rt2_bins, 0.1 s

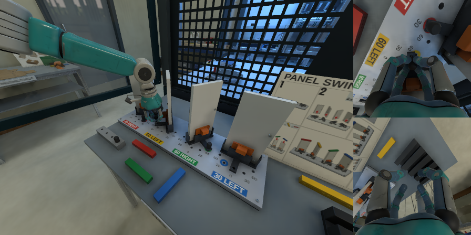R 345 -329 217, 0 0 -100, -98 21 0, 36, tips 0 -24 123, 25 0 123, 0 25 123, -25 0 123. L 501 301 55, 11 -3 -99, 27 96 0, 10, tips 0 12 122, 11 0 122, 0 -12 122, -13 0 122. Base. Head 25 37. Camera 155 37 375, 73 34 -60, 42 -91 0

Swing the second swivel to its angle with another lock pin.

0 128 128 128 128 128 128 181 128 128 128 128 128 128 128 128 128 128 128 128 130 129 128 128 128 119 255 128 128 128 128 128 128 128 128 128 128 128 128 128 128 128 128 128
